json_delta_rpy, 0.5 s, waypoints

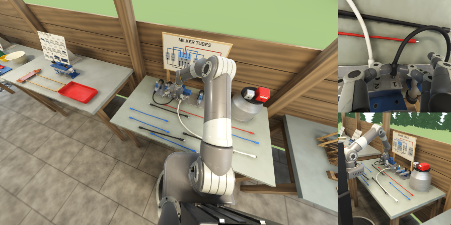R 709 144 69, 8 19 -98, 28 94 20, 10, tips 0 -19 156, 30 94 176, 0 15 160, -30 95 176. Base. Head 2 56. Camera 11 159 863, 56 2 -83, 3 -100 0

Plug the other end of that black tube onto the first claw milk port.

{"arm": {"position": {"x": 13.9, "y": -5.6, "z": 1.4}, "rotation": {"roll": 0.0, "pitch": 0.0, "yaw": 0.3}, "grip": 0.00, "thumb": {"thumb_x": 0.0, "thumb_y": 15.6, "thumb_z": -8.9}, "index": {"index_x": 0.0, "index_y": -0.2, "index_z": 0.1}, "middle": {"middle_x": 0.0, "middle_y": -27.0, "middle_z": -19.0}, "ring": {"ring_x": 0.0, "ring_y": -0.1, "ring_z": 0.1}}, "base": {"forward": -0.1, "left": 0.0, "turn_left": 0.0}, "head": {"pan": 0.0, "tilt": -0.1}}
